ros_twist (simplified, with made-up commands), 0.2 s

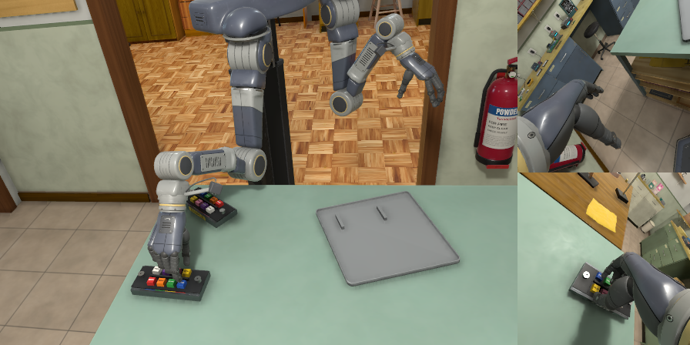R 254 -673 52, 1 0 -100, 51 -86 1, 20, tips 15 23 124, 15 72 126, 6 43 74, -10 40 66, -22 39 60. L 371 200 138, 0 0 -100, -100 0 0, 96, tips 15 12 123, 21 -106 124, 4 -106 125, -13 -107 122, -28 -104 102. Base. Camera 940 -1014 775, -62 56 -55, 72 68 -12

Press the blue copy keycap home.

right_twist: {linear: {x: 0.002, y: -0.001, z: 0.016}, angular: {x: 0.00, y: 0.00, z: 0.00}}
right_gripper: {position: 0.020}
right_thumb: {thumb_x: 0.000, thumb_y: 0.000, thumb_z: 0.000}
right_index: {index_x: 0.000, index_y: 0.000, index_z: 0.000}
right_middle: {middle_x: 0.000, middle_y: 0.000, middle_z: 0.000}
right_ring: {ring_x: 0.000, ring_y: 0.000, ring_z: 0.000}
right_little: {little_x: 0.000, little_y: 0.000, little_z: 0.000}
left_twist: {linear: {x: -0.001, y: -0.001, z: 0.000}, angular: {x: 0.00, y: 0.00, z: 0.00}}
left_gripper: {position: 0.096}
left_thumb: {thumb_x: 0.000, thumb_y: 0.000, thumb_z: 0.000}
left_index: {index_x: 0.000, index_y: 0.000, index_z: 0.000}
left_middle: {middle_x: 0.000, middle_y: 0.000, middle_z: 0.000}
left_ring: {ring_x: 0.000, ring_y: 0.000, ring_z: 0.000}
left_little: {little_x: 0.000, little_y: 0.000, little_z: 0.000}
cmd_vel: {linear: {x: 0.000, y: 0.000}, angular: {z: 0.00}}
